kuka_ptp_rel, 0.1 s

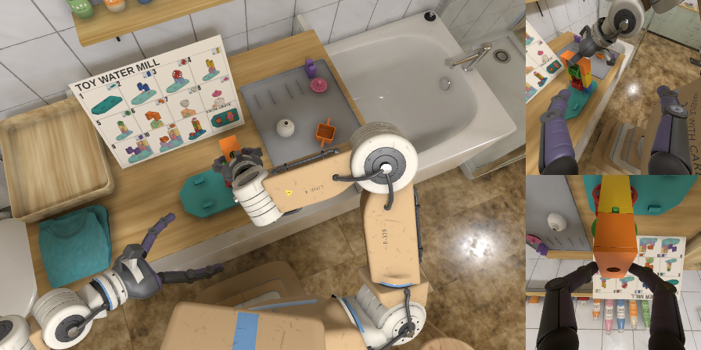R joints 132 12 -113 118 -69 -9 104, 467 -132 1085, 64 1 -77, 0 100 1, 42, tips 0 -29 145, 0 29 146. L joints 98 32 -40 144 -74 5 -115, 275 15 1214, 25 -82 -52, -89 -40 21, 126, tips 0 75 146, 0 -74 147. Torso joints 506. Base. Camera 141 -80 1880, 30 -12 -95, -37 -93 0

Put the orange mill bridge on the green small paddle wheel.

R: GRIP(50.3)
R: SET_thumb({thumb_x 0.0, thumb_y -2.0, thumb_z 0.1})
R: SET_index({index_x 0.0, index_y 2.4, index_z 0.0})
